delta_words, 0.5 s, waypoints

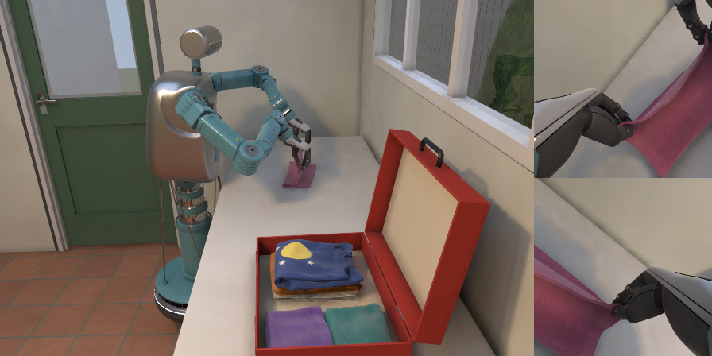R 115 658 1716, 0 100 0, 97 0 -23, 0, tips 16 38 125, 23 50 126, 5 51 126. L 134 650 1951, 0 100 0, -97 0 26, 0, tips 16 -41 123, 24 -55 125, 4 -52 124. Base. Camera 749, -2 38 92, 100 5 0

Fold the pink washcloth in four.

R left 38 up 13 away 6 tipaway 0t502528488i496483492m500492495 L left 30 up 5 away 5 tipaway 0t502481492i496515494m500506497 B500500500
